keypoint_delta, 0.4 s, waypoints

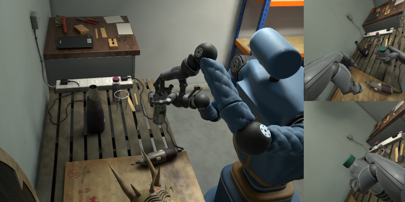R 49 765 1078, -79 0 -61, -61 -1 79, 10, tips 17 29 121, 25 61 122, 6 49 121, -13 54 119. L 102 621 923, 0 100 0, 92 0 -39, 54, tips 17 -11 124, 27 -81 125, 6 -82 125, -13 -40 66. Camera 961, 3 58 81, 100 -5 0

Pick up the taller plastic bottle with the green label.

R533499416507501494517501476t502526491i499490497m500498500r501496499 L516523488494499480510499524t500501500i500498500m500498500r500500501
